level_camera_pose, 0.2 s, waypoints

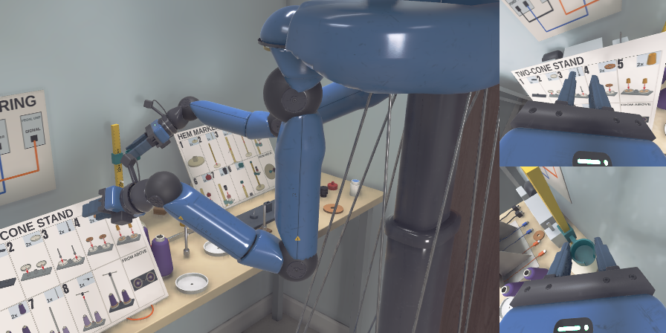R -356 567 1597, -79 57 -23, -27 1 96, 44. L -349 549 1136, -79 44 42, 61 50 62, 27. Base. Camera 822, 0 36 93, 100 -1 0
R411642649421557477473501596044 L413637534421544542561550562027 B500500500

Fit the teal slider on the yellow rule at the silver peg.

R411650649421557478473501596034
